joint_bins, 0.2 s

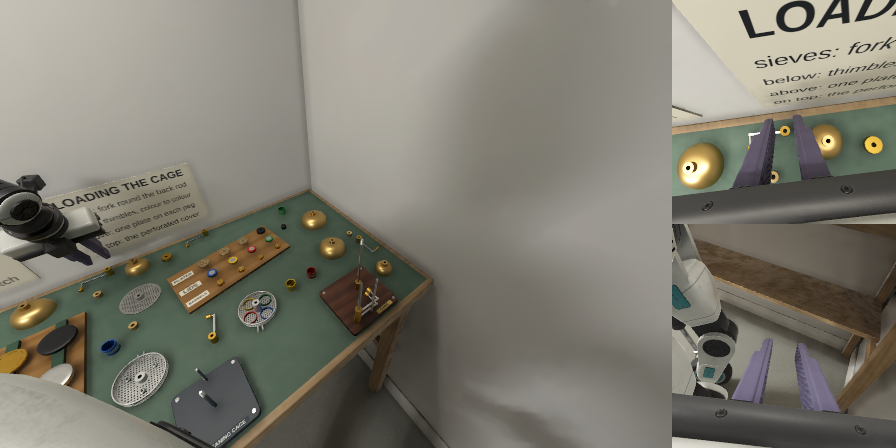R joints -12 59 -43 95 -44 41 -124, 243 -161 702, 13 88 -46, 99 -14 0, 30. L joints 118 114 -115 99 58 -73 -129, 311 723 929, 24 42 -88, 86 -50 0, 24. Torso joints 382. Base. Camera 150 31 1361, 72 28 -64, 36 -93 0

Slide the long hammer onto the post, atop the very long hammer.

128 128 128 128 128 128 128 60 126 128 123 127 127 135 131 48 128 128 128 128
